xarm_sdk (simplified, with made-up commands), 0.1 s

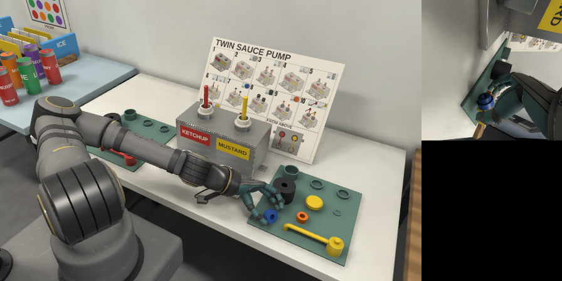R 381 -213 21, -20 -81 -55, 97 -24 1, 50, tips 12 8 105, 21 71 106, 5 71 106. Base. Camera -136 -322 616, 70 38 -60, 49 -87 2
arm.set_servo_cartesian([380.8, -212.8, 21.1, 179.2, 56.6, 75.3])
arm.set_gripper_position(530)
arm.move_thumb(12.5, 7.7, 104.6)
arm.move_index(20.5, 70.7, 105.6)
arm.move_middle(5.4, 70.5, 105.6)
base.move(0.0, 0.0, 0.0)

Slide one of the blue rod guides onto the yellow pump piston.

arm.set_servo_cartesian([378.8, -214.2, 23.2, 178.6, 45.2, 74.3])
arm.set_gripper_position(538)
arm.move_thumb(12.6, 7.1, 104.6)
arm.move_index(20.5, 71.0, 105.6)
arm.move_middle(5.3, 71.3, 105.6)
base.move(0.0, -0.1, 0.0)
